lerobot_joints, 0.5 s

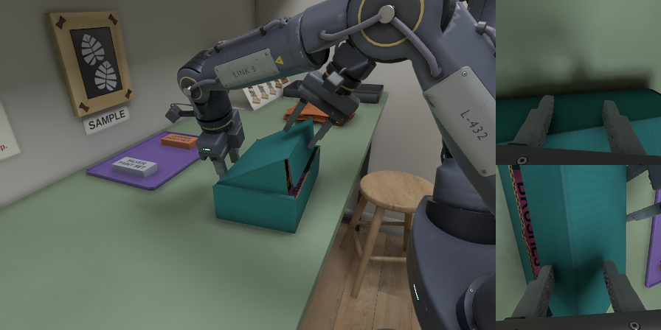R joints -53 8 -17 117 -45 49 -26, 416 -89 134, 52 -3 -85, 85 -5 52, 50. L joints -34 52 -24 64 20 69 8, 560 -38 63, -2 -34 -94, -6 -94 34, 50. Torso joints 364. Base. Camera 318 533 371, 30 -85 -44, -95 -31 -4
{"right_j1.pos": -53.2, "right_j2.pos": 8.2, "right_j3.pos": -16.7, "right_j4.pos": 117.3, "right_j5.pos": -45.4, "right_j6.pos": 49.3, "right_j7.pos": -26.3, "right_grip.pos": 46, "left_j1.pos": -34.4, "left_j2.pos": 51.7, "left_j3.pos": -23.7, "left_j4.pos": 63.9, "left_j5.pos": 19.9, "left_j6.pos": 69.2, "left_j7.pos": 8.1, "left_grip.pos": 45, "t1.pos": 364.5, "forward.pos": 0.0, "left.pos": 0.0, "turn_left.pos": 0.0}

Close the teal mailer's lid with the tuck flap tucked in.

{"right_j1.pos": -53.2, "right_j2.pos": 9.4, "right_j3.pos": -17.2, "right_j4.pos": 121.1, "right_j5.pos": -48.9, "right_j6.pos": 45.3, "right_j7.pos": -21.6, "right_grip.pos": 46, "left_j1.pos": -34.4, "left_j2.pos": 51.7, "left_j3.pos": -23.6, "left_j4.pos": 64.0, "left_j5.pos": 19.9, "left_j6.pos": 69.5, "left_j7.pos": 8.0, "left_grip.pos": 45, "t1.pos": 364.4, "forward.pos": 0.1, "left.pos": 0.0, "turn_left.pos": 0.0}
